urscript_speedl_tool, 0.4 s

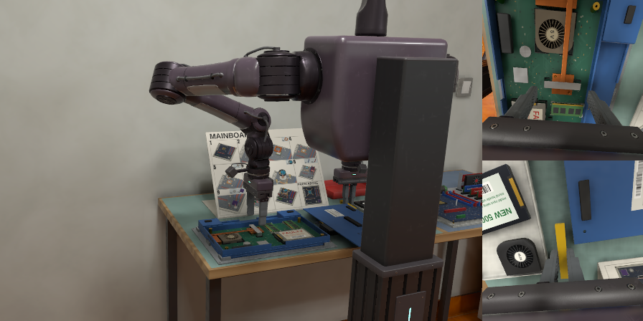R 396 548 1651, 0 100 0, -95 0 -30, 13. L 57 503 1361, 0 100 0, -36 0 93, 80. Base. Camera 570, 1 24 97, 100 -2 0

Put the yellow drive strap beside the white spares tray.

speedl(in_tool([0.000, 0.001, 0.011, 0.00, 0.01, 0.00]), a=5) # right
rq_move(191) # right
speedl(in_tool([0.000, 0.000, 0.000, 0.00, 0.00, 0.00]), a=5) # left
rq_move(70) # left
set_base([0.000, 0.000, 0.000])
